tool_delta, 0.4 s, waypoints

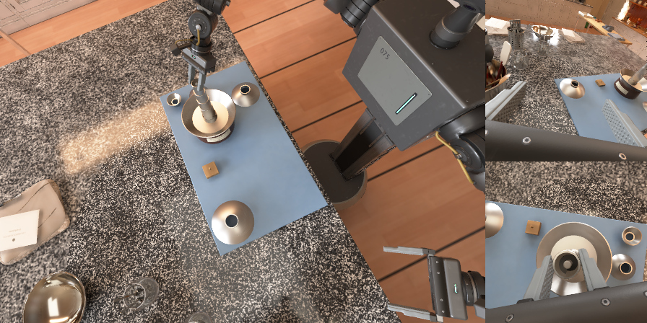R -223 693 533, -33 88 -34, -73 -1 68, 37. L 289 626 -75, -92 38 10, 8 -7 99, 110. Camera 1031, -8 94 32, 100 8 0

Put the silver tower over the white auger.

R500500500501500501520 L500500499501500500500
